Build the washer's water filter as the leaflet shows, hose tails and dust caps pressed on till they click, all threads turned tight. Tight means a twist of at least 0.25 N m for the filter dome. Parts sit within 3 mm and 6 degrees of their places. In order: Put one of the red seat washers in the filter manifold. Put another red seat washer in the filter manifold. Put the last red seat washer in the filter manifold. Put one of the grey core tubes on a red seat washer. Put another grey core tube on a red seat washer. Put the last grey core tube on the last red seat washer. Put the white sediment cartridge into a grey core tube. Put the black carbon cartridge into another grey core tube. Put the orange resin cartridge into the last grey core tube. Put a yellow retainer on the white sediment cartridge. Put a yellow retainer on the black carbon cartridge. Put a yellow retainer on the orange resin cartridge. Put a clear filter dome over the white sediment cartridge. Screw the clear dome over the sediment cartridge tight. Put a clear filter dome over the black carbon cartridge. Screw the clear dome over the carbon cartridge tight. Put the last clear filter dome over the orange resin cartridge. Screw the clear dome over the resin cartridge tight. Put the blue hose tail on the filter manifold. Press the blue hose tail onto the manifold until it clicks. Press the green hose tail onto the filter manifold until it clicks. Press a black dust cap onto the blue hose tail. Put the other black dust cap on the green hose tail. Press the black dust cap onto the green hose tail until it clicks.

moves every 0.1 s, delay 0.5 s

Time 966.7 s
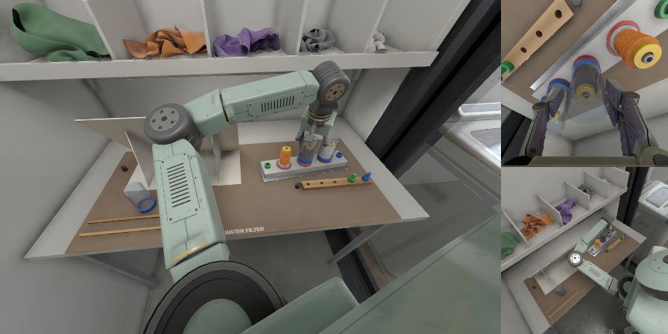C548 R552593364515596525414500551064e458552324 E476547

R500499500493505505500
R500499500495504504500
R500499500497502503500
hold
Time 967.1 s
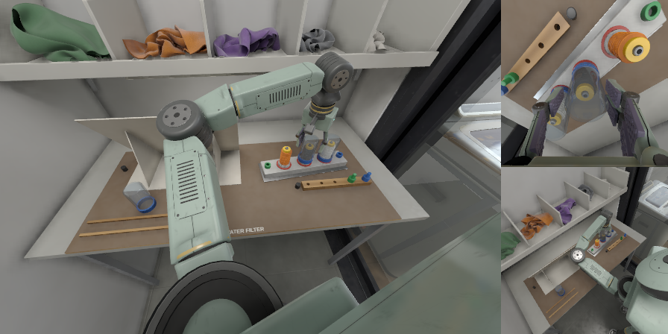C548 R552593363508599512419500558064e464551326 E476547

hold
hold
R500500500500499500497
R500500500500495500500
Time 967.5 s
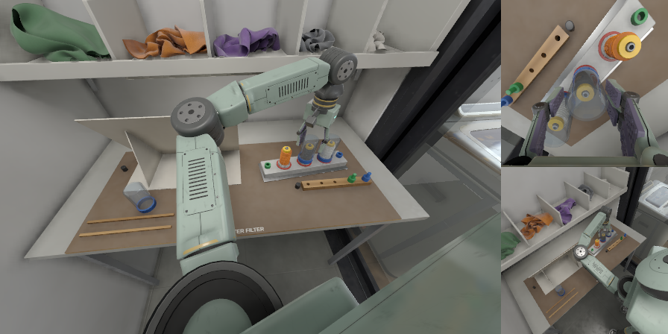C548 R552592363501600501423500564064e471551328 E476547

R500500500500478500500
R499500500500459500500
R499500500500451500500
R500500500500450500500
R501500500500449500500
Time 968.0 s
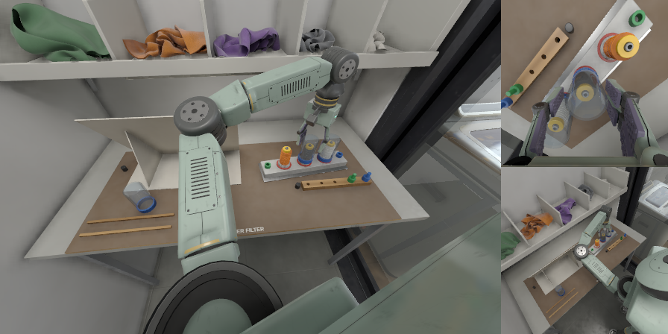C548 R552592363500600500423500564064e472550328 E476547

R500500500500449500500
R500500500500449500500
R500500500500448500500
R500500500500448500500
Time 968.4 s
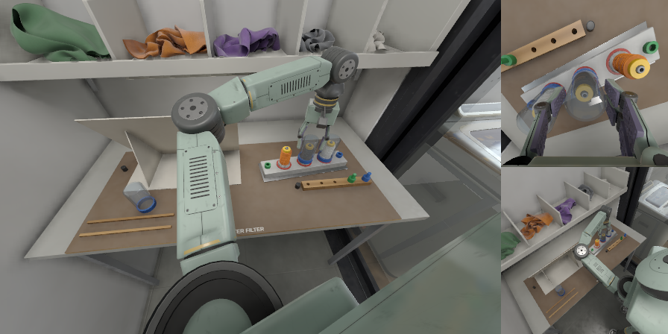C548 R552592363500600500402500519061e471548327 E476547

R500500500501449500500e499497498
R500500500500449500500e500503501
R500500501500449500500
R500500501500449500500e499501500
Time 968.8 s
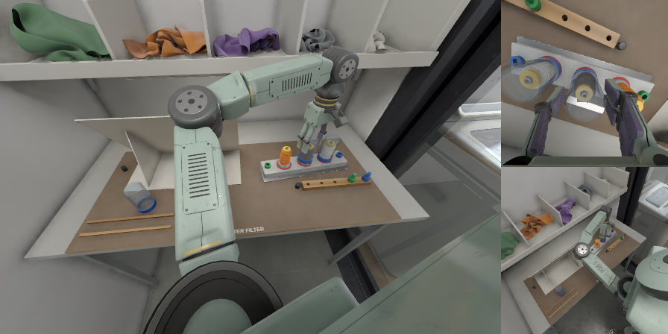C548 R552592363500600500416500446061e471543325 E476547

R500499499500448500500e499503501
R500500500500449500500
R499500500500449500500e499501500
R500500500500448500500
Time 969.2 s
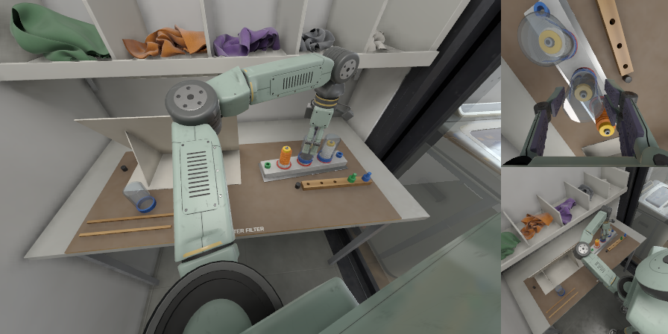C548 R552592363500600500476500403061e471541325 E476547

R500500500500449500500e500496498
R500500500500449500500e500502501
R500500500500449500500e499504502
R500500500500449500500e500499500
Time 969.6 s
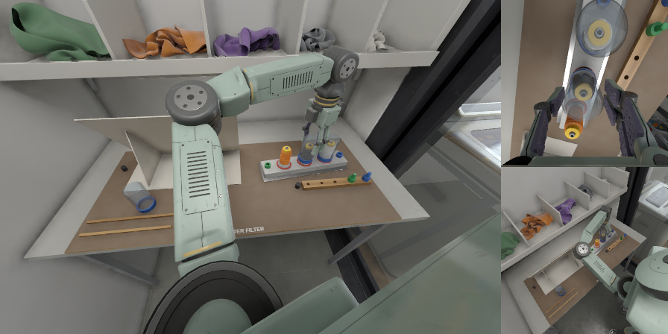C548 R552592363500600500550500413061e472541324 E476547

R500500500500448500500e500502501
R500500500500449500500
R500500500500453500486
R500500500500468500500e500498499
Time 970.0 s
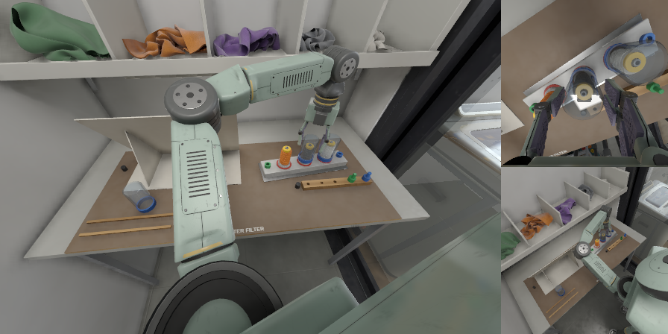C548 R552591364500600500596500472061e471541324 E476547

R500500500500486500500
R500501500500495500500e500507503
Re500504502
hold
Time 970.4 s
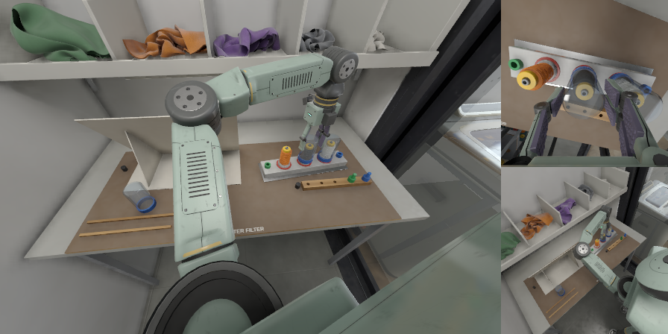C548 R552592363500600500588500547061e471541324 E476547

R500501500500501500493
R500501501500501500504
R500501500500500500500
hold
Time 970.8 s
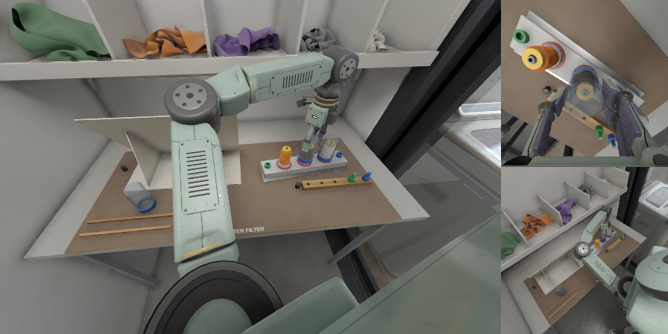C548 R552592363500600500570500571053e471541324 E476547

hold
R500502500500507500500
R500503500500517500500
R500503501500533500500
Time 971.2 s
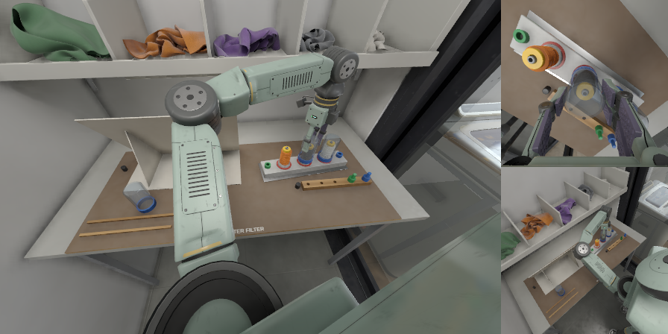C548 R552592363500600500570500571053e471541325 E476547

R500503501500546500500
R500503501500553500500
R501503501500554500500
R501503501500554500500
R502503501500555500500
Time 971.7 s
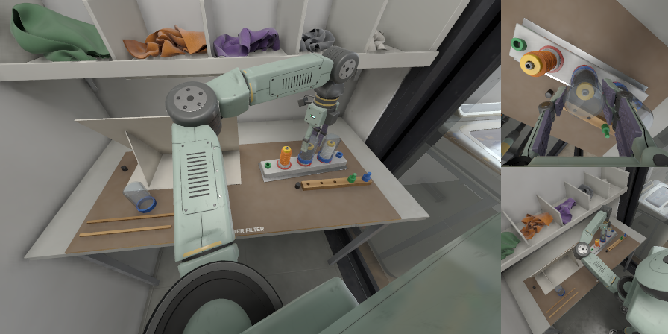C547 R552592363500600500582500558053e471542325 E476547

R502503501500554500500
R502503501500554500500
R503503501500554500500
R503503500500555500500e501500500
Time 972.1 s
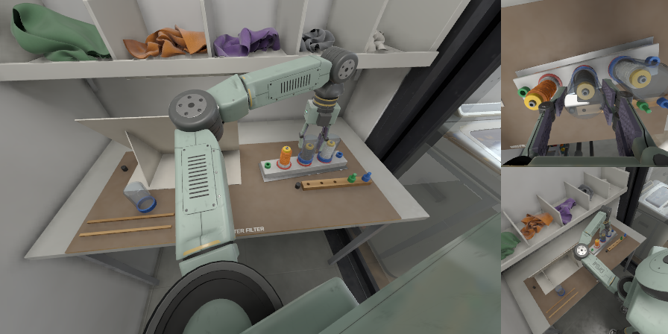C547 R552592363500600500599500485053e471546327 E476547

R503502500500556500500
R504502499500555500500
R504502499500555499500e501506502
R504502499500555499500e498496498
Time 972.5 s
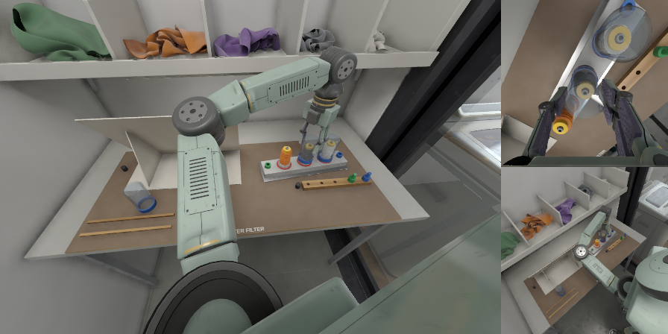C547 R552592364500600500559500419053e471550328 E476547

R503502498500555499500e499497499
R503502498500555499500
R503502498500555500500e500501500
R503502497499556500500e500497499
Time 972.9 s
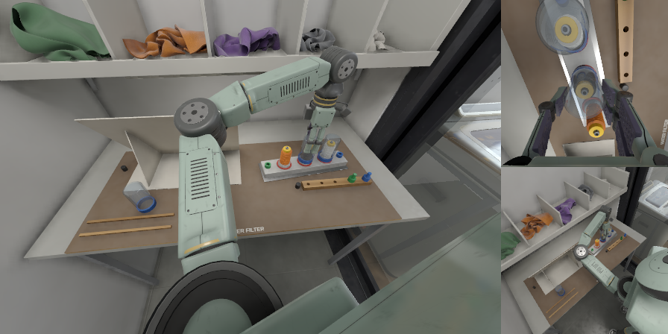C548 R552592364499600500483500402053e472551328 E476547

R502502497499556500500
R502502497499555500500
R501501497499555500500e500501500
R501501497499556500500e499495498
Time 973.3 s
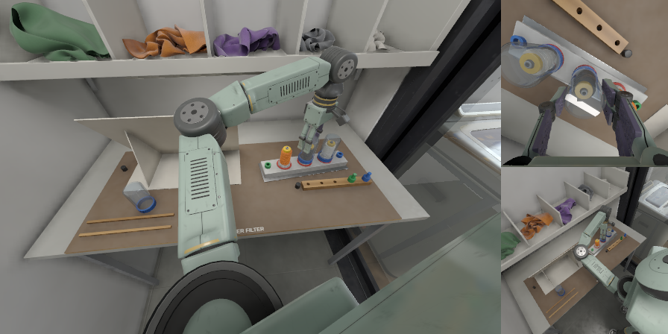C548 R552592364500600500418500443053e472551328 E476547

R500501497499555500500
R500501498499551501500
R500501498499533501500
hold
